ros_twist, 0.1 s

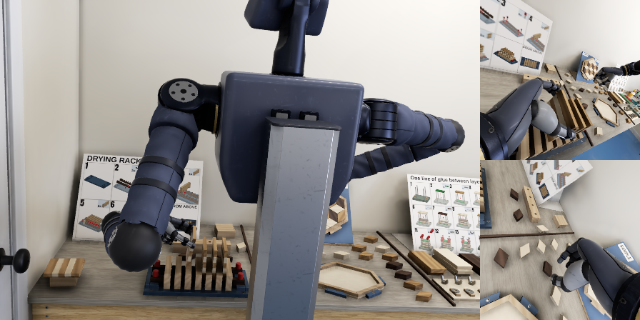R 389 -186 992, 0 0 -100, 73 68 0, 15, tips 15 26 124, 15 68 126, 6 43 74, -10 40 66, -21 39 59. L 228 179 1004, -5 -92 -40, -100 5 0, 84, tips 15 5 124, 24 -94 125, 6 -94 125, -10 -42 56, -22 -42 51. Base. Camera -907 236 1491, 96 -15 -22, -13 -99 9

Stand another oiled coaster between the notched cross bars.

right_twist: {linear: {x: 0.000, y: 0.000, z: 0.000}, angular: {x: 0.00, y: 0.00, z: 0.00}}
right_gripper: {position: 0.015}
right_thumb: {thumb_x: 0.000, thumb_y: 0.000, thumb_z: 0.000}
right_index: {index_x: 0.000, index_y: 0.000, index_z: 0.000}
right_middle: {middle_x: 0.000, middle_y: 0.000, middle_z: 0.000}
right_ring: {ring_x: 0.000, ring_y: 0.000, ring_z: 0.000}
right_little: {little_x: 0.000, little_y: 0.000, little_z: 0.000}
left_twist: {linear: {x: -0.002, y: -0.005, z: -0.008}, angular: {x: -0.03, y: 0.01, z: 0.00}}
left_gripper: {position: 0.069}
left_thumb: {thumb_x: 0.000, thumb_y: 0.000, thumb_z: 0.000}
left_index: {index_x: 0.000, index_y: 0.000, index_z: 0.000}
left_middle: {middle_x: 0.000, middle_y: 0.000, middle_z: 0.000}
left_ring: {ring_x: 0.000, ring_y: 0.000, ring_z: 0.000}
left_little: {little_x: 0.000, little_y: 0.000, little_z: 0.000}
cmd_vel: {linear: {x: 0.000, y: 0.000}, angular: {z: 0.00}}
